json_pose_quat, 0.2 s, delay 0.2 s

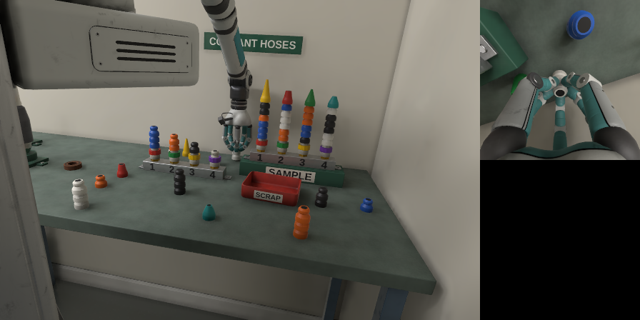R 662 306 914, 0 0 -100, 71 71 0, 17, tips 0 -15 146, 16 -5 146, 10 14 146, -10 14 146, -16 -6 146. Base. Camera -85 -428 1231, 68 65 -33, 70 -71 6
{"arm": {"position": [0.662, 0.306, 0.914], "rotation": [0.000, 0.382, 0.924, 0.000], "gripper": 0.017, "thumb": [0.000, -0.015, 0.146], "index": [0.016, -0.005, 0.146], "middle": [0.010, 0.014, 0.146], "ring": [-0.010, 0.014, 0.146], "little": [-0.016, -0.006, 0.146]}, "base": [0.000, 0.000, 0.000]}

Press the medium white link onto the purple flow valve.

{"arm": {"position": [0.621, 0.289, 0.957], "rotation": [0.001, 0.363, 0.932, 0.000], "gripper": 0.038, "thumb": [0.000, 0.020, 0.116], "index": [-0.028, 0.009, 0.099], "middle": [-0.019, -0.025, 0.098], "ring": [0.018, -0.024, 0.098], "little": [0.026, 0.008, 0.100]}}
